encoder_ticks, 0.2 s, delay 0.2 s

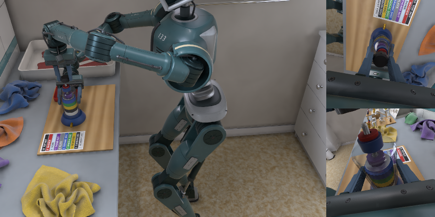R joints 74 30 -96 76 -22 40 -92, 521 28 109, 0 94 -35, 100 0 0, 70. L joints 116 10 -115 73 121 -80 144, 516 30 229, -1 0 -100, 100 0 -1, 34. Torso joints 397. Base. Camera 212 1245 1003, -6 -78 -62, -100 9 -2
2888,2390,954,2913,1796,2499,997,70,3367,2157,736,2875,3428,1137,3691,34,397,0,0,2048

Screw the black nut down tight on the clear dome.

2885,2390,954,2911,1796,2499,995,63,3365,2151,736,2864,3427,1137,3695,27,397,0,0,2048
